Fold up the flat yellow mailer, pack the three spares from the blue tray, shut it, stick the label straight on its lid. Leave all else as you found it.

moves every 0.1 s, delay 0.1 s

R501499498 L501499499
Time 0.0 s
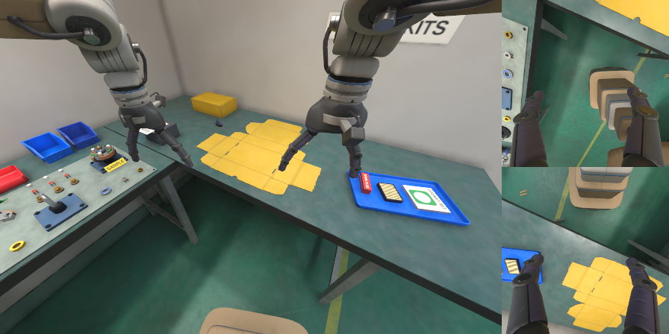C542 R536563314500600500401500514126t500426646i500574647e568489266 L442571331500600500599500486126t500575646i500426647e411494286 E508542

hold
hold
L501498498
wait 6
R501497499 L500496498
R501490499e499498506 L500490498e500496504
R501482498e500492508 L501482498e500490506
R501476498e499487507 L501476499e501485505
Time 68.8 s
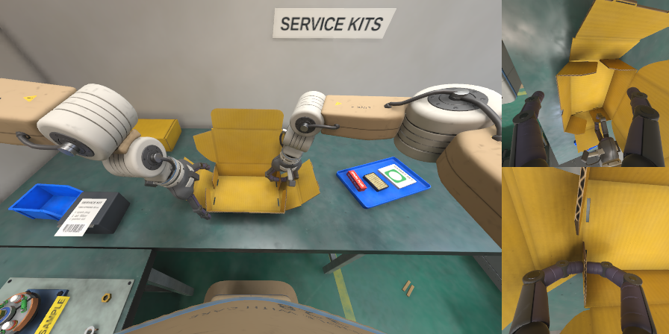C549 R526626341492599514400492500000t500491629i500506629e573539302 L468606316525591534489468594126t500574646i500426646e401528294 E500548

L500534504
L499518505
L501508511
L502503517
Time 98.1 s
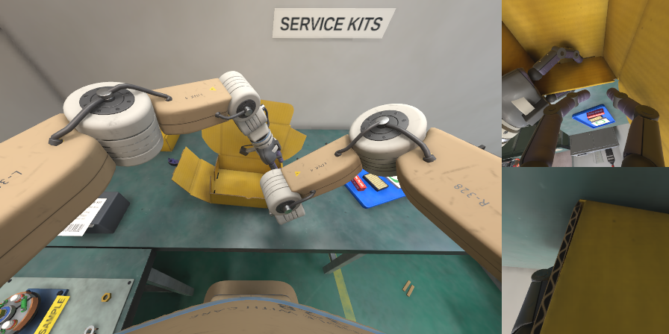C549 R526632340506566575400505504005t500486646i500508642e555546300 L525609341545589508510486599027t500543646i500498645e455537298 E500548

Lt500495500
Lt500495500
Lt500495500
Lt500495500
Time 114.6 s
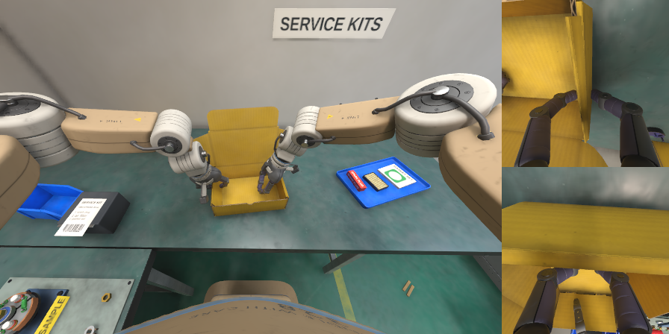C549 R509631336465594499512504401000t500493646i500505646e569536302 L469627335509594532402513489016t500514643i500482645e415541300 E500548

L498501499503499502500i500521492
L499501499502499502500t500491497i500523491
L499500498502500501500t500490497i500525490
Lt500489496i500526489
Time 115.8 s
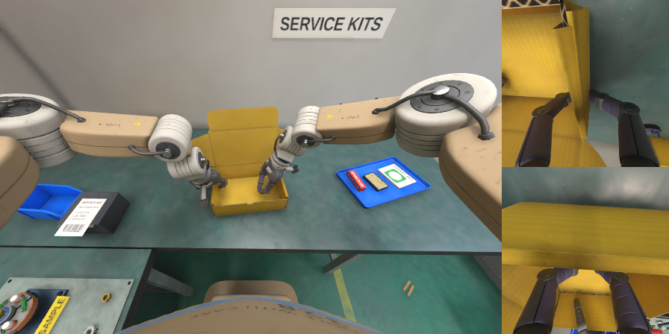C549 R509631336465594499512504401000t500493646i500505646e569536302 L468627335507593537401512489010t500511643i500484645e415541300 E500548

hold
hold
hold
Rt500511495i500483492 L501500498504499506500t500482491i500535479
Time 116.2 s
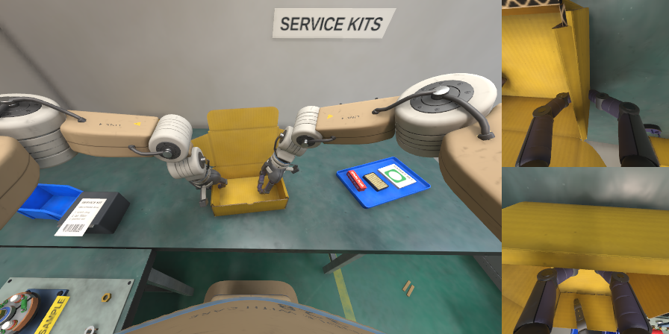C549 R509631336465594499512504401000t500493646i500505646e569536302 L468627335507593537401512489009t500511643i500485645e415541300 E500548

Rt500519490i500472483 L502500496509499513500e537491506
Rt500526484i500463474 L502500496511500515500t500482491i500535478e547487504
L502500496513500514500e548491502
L501500496514500510500e542495500
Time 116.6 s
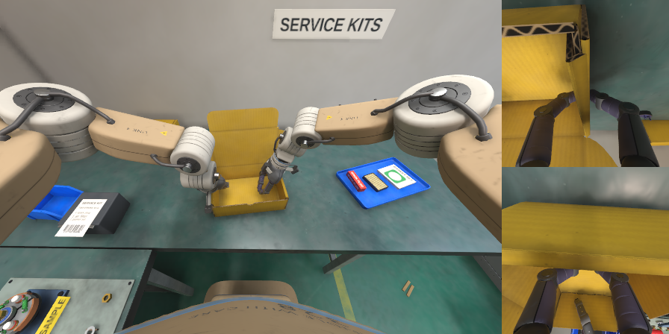C549 R509631336465594499512504401000t500494645i500504646e569536302 L468627334490586550401495489006t500510643i500487644e431537301 E500548

Ri500464474 L501501496516501507500e540498498
L500502496516501504500e537501496
R501503497 L500502496514501502500e534502494
R497490498500500500500 L500501497509501501500t500480490i500532480
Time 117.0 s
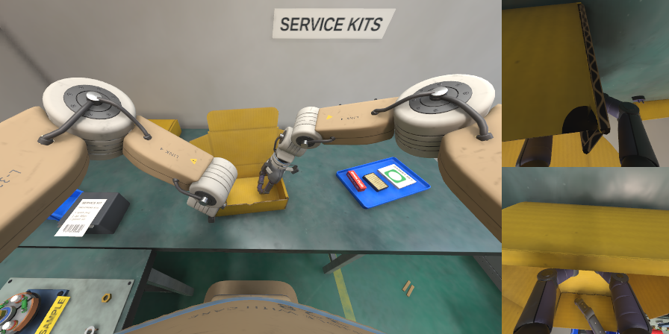C549 R509631336465594499512504401000t500494645i500504645e569536302 L468627334486574566401491488006t500511644i500488644e443537300 E500548

R491473499500500502500
R480458502500500507500
R471454503500500510500
R464461504500500511500
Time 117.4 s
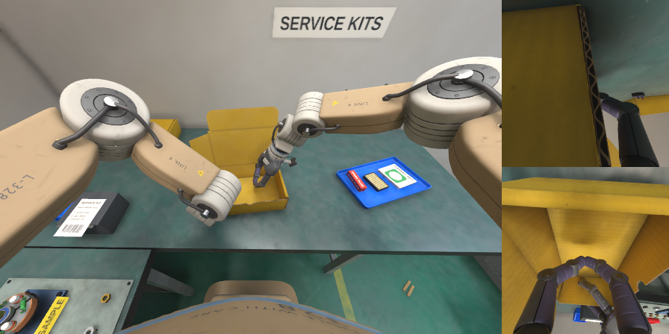C549 R503619336459591499512505401000t500494645i500504646e570531301 L468627334486571569401492489005t500511644i500489644e448537299 E500548

R460469504501499510500
R458482502501499507500
R457492500
R459498498t500520489i500471481
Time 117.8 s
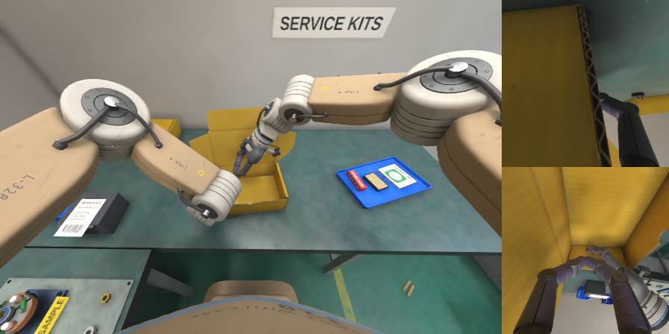C549 R484608338448586499512507401000t500494645i500504646e559530300 L468627334486571569401491489005t500511644i500489644e448537299 E500548

R463500497t500513493i500479488
R471502497t500506496i500488494
R479502497t500500499i500498499
R489501498t500500499
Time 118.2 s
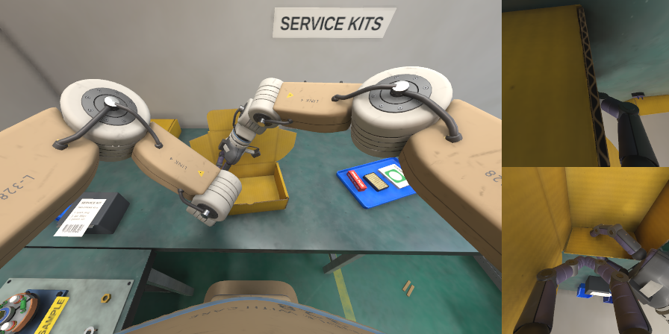C549 R472609338449586499512507401000t500492645i500504646e548533297 L468627334486571569401492489005t500511644i500489644e449537299 E500548

Ri500499499
hold
Ri500498499
hold
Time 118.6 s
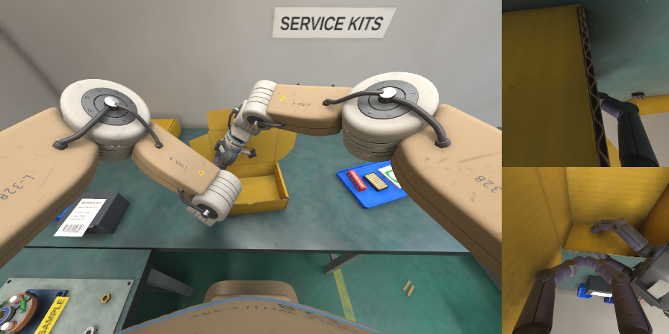C549 R470609338448586500512507401000t500491645i500505646e545534296 L468627334486571569401491489005t500511644i500489644e449537299 E500548

hold
hold
R502499498
Ri500497499
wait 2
R501502498500499500500 Lt500483492i500527484
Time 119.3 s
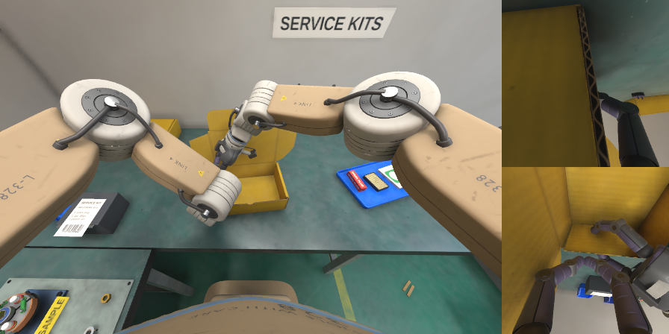C549 R470609338448586500512507401000t500491645i500505646e545534296 L468627334486571569401491489005t500511644i500489644e449537299 E500548

R500505497t500502499 Lt500485493i500525486
R500506497 Lt500487494i500523488
R500505498 Lt500487495i500522489
R501504498 Lt500488495i500521489
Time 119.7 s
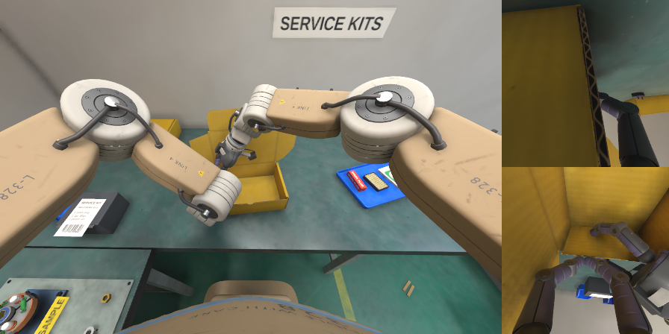C549 R470612337448586499513507401000t500491645i500505646e545536296 L468627334486571569401492489005t500511644i500489644e449537299 E500548

R501504498 Li500520490
R500505499 Lt500488495
R500506499500500500500t500506498i500493497 Li500519490
R500508499t500512495i500484492 Lt500489495
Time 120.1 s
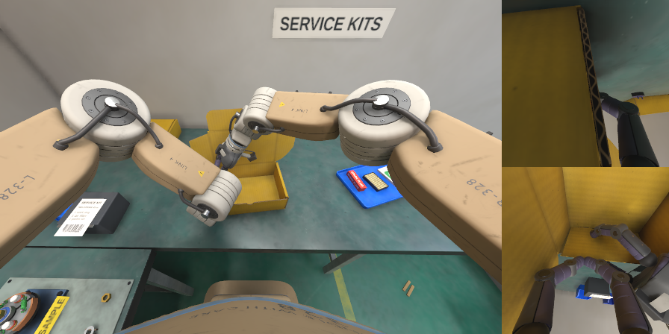C549 R470613338448585499513507401000t500491645i500504645e544537297 L468627334486570570401491489005t500511644i500489644e449537299 E500548

R501510498t500517492i500477487 Li500518491
hold
Rt500516493i500477488 Lt500486494i500518491
hold
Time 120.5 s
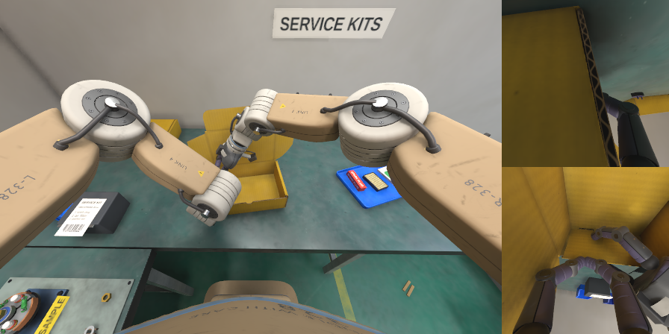C549 R470613338447585500513508401000t500493644i500504644e545537297 L468627334486570570401491489004t500511644i500491643e448537299 E500548

hold
R500502496t500515494i500478489 L501501498t500489496i500515493
R500497496t500514495i500480491 L501502498501499500500t500490497i500513494
R499494496502500499500t500513495i500481491 L501503498501499499500t500491497i500512495
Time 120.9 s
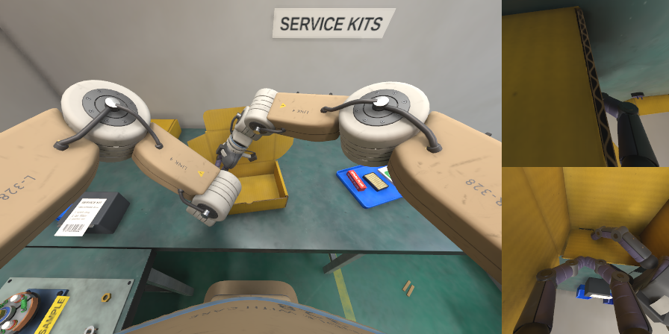C549 R470613338448585499513507401000t500493645i500504645e545537297 L468628334486570570401491488003t500511644i500491644e449537299 E500548

R498493495505500500500i500482491 L501504497t500492497i500511495
R498495496t500512494 L500505497i500510496
R499499497i500482491 L500505497501500500500
R500501498i500483491
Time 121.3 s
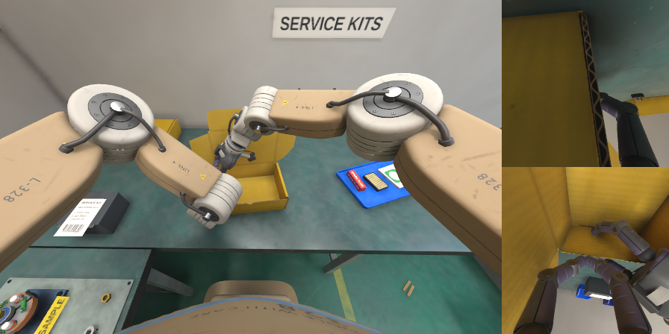C549 R469611337448585503513512402000t500493646i500504646e547535297 L468628334486569571401492488004t500511645i500490643e449539299 E500548

R500501498t500511495 L500503498i500509497
Ri500483492
hold
R500499499t500511495i500484492 L500499499500500500500
Rt500510495i500485492
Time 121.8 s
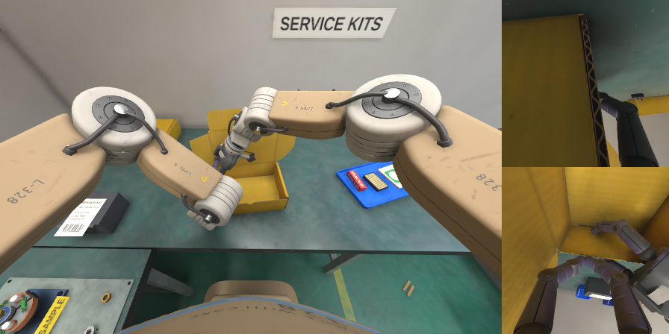C549 R469612337448585503513511402000t500493646i500504646e547535297 L468629334486569571401492488004t500511645i500490644e450539299 E500548

hold
Rt500509495
Rt500509494i500486492
R501499498t500504497i500493496
R501501498t500500499i500499499 L501501498500499500500
R500503498 L501502498500499499500
R501504498t500501499 L501502498500499499500
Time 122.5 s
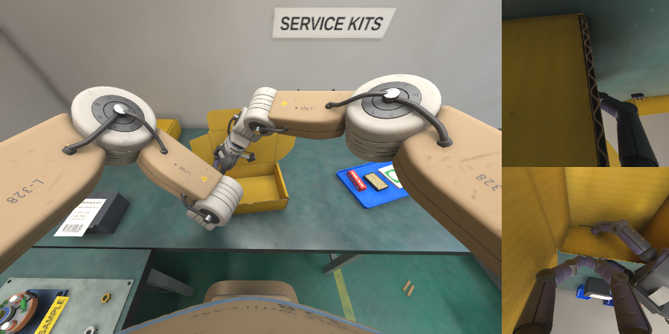C549 R469612337448585503513511402000t500491645i500504646e547535297 L468629334486569571401493487004t500511645i500490644e450539299 E500548

R501506498
R502507499
R502508499t500505498i500496499
R503510499t500510496i500490496
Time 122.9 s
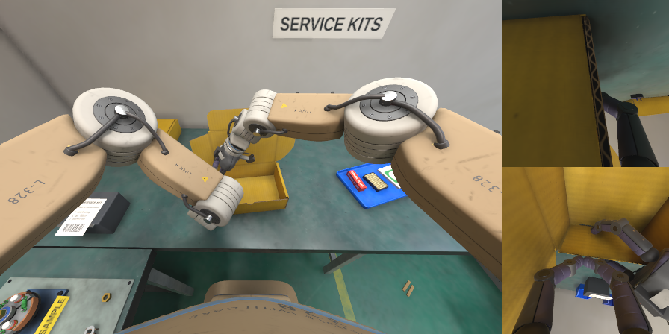C549 R468613337447585503513512402000t500490645i500503644e546536298 L468629334486569571401493487004t500511645i500490644e450540299 E500548

R504510500t500512495i500488495
R505509500500501499500
R505509500t500512495
Ri500488495
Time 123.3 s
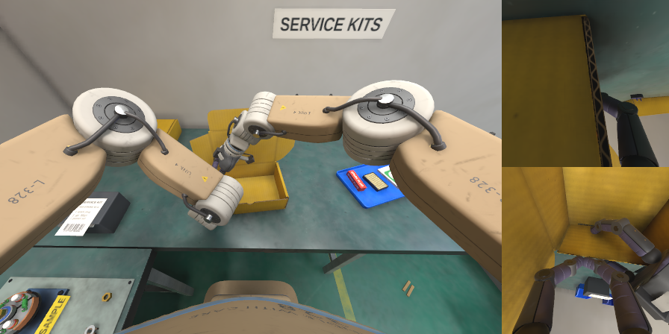C549 R468613337446584503513512402000t500490645i500502643e547537298 L468629334486569571401493487004t500511645i500490644e450540300 E500548

Rt500513495
Lt500491496
R505510500
R504511500t500513495i500487495
R504513500
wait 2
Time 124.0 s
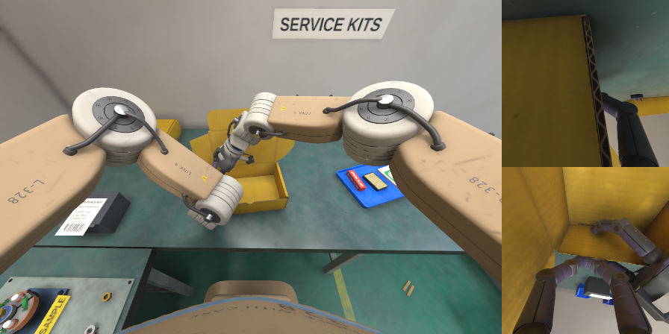C549 R468614337446584503513512402000t500491646i500502643e546537298 L468629334486569571401493487004t500511645i500490644e450540300 E500548

R505513500
R505514500
R505515500
R505516500
hold
